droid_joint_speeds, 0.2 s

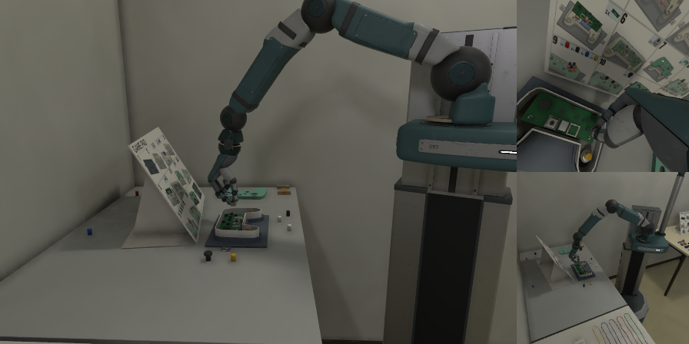R joints 83 57 85 27 -4, 142 -552 857, -10 44 -89, 16 -88 -45, 0, tips 15 36 124, 16 58 125, 6 44 63. Torso joints 717. Base. Camera 969 50 1178, -83 -51 -23, -52 85 -1

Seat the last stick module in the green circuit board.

[-0.18, -0.04, 0.22, -0.08, -0.26, 1.00, 0.000, 0.000, 0.000, 0.000, 0.000, 0.000, 0.000, 0.000, 0.000, 0.000, 0.000, 0.000, 0.00]
